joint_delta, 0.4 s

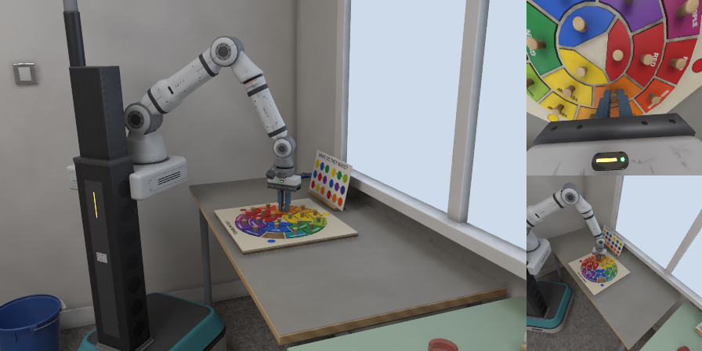R joints 76 50 105 0 25 -75, 182 -506 34, 0 1 -100, 3 100 1, 13. Torso joints 521. Base. Camera -1224 -1162 575, 85 45 -26, 46 -89 -2

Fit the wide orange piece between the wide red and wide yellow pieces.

R500501499500499501517 B500500500
